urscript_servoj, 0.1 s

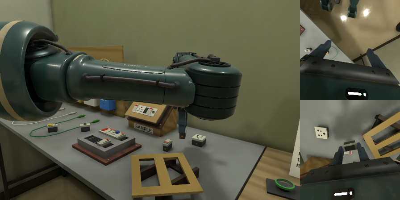R joints 107 105 -101 106 86 -96 -71, 293 -548 884, 1 -2 -100, -96 29 -1, 41. L joints 115 47 -82 128 -60 99 -95, 296 148 1028, 0 0 -100, 0 100 0, 110. Torso joints 307. Base. Camera -327 -431 1116, 97 -1 -22, -1 -100 0
servoj([1.8703, 1.8317, -1.7676, 1.8560, 1.5073, -1.6742, -1.2467]) # right
rq_move(160) # right
servoj([2.0006, 0.8129, -1.4285, 2.2399, -1.0473, 1.7314, -1.6498]) # left
rq_move(0) # left
set_torso([0.307])
set_base([0.000, 0.000, 0.0000])

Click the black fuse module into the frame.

servoj([1.8422, 1.8016, -1.7649, 2.0049, 1.5402, -1.6578, -0.9872]) # right
rq_move(182) # right
set_base([0.000, 0.000, 0.0003])
